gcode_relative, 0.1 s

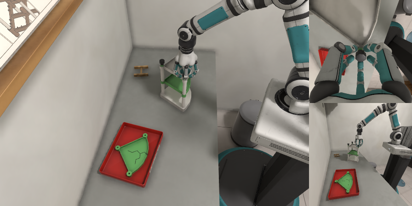R 549 -29 293, -1 0 -100, -88 48 0, 37, tips 0 -26 147, 25 -8 147, 15 22 146, -15 21 147, -25 -8 147. Base. Camera 233 787 1110, 34 -54 -77, -88 -48 -5

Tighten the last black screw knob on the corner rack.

G91 G1 X0.0 Y0.0 Z0.0 A0.0 B0.0 C0.0 S29.1
M100 (thumb) 0.0 4.0 0.0
M100 (index) -3.0 1.0 0.0
M100 (middle) -2.0 -3.0 0.0
M100 (ring) 2.0 -3.0 0.0
M100 (little) 3.0 1.0 0.0
